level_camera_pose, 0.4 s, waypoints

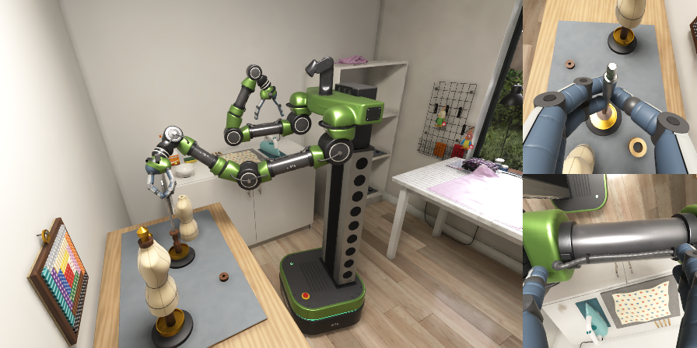R 28 316 1404, 0 100 0, -98 0 -21, 126, tips 0 -75 146, 12 74 147, -12 74 147. L -372 446 797, 26 71 -66, -93 0 -37, 0, tips 0 8 144, 12 -7 146, -12 -9 146. Base. Camera 1599, -2 43 90, 100 5 0
R507579601500600500402500479126t500500500i500500500m500500500 L407612449526571434407500463000t500500500i500500500m500500500 B500500500

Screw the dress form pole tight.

L408612450489571430401500516000t500471480i500523486m500525487 B500499500
